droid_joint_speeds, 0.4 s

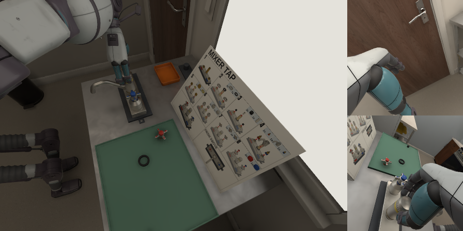R joints 158 19 -119 91 114 -110 170, 726 -98 142, 1 1 -100, -34 -94 -1, 41, tips 22 27 153, 33 88 154, 9 89 154. L joints 91 67 -19 108 69 -97 24, 706 475 205, 0 0 -100, -100 0 0, 119, tips 22 14 152, 30 -130 154, 6 -130 154. Torso joints 276. Base. Camera 691 -611 618, 23 47 -85, 91 -41 2

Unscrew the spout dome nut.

[0.03, 0.06, 0.03, 0.18, -0.27, 0.08, -0.40, 0.75, -0.002, 0.009, 0.000, 0.000, -0.013, 0.001, 0.000, -0.009, 0.000, 0.00, 0.00, 0.00, 0.00, 0.00, 0.00, 0.00, 0.00, 0.000, 0.000, 0.000, 0.000, 0.000, 0.000, 0.000, 0.000, 0.000, 0.001, 0.000, 0.000, 0.000]
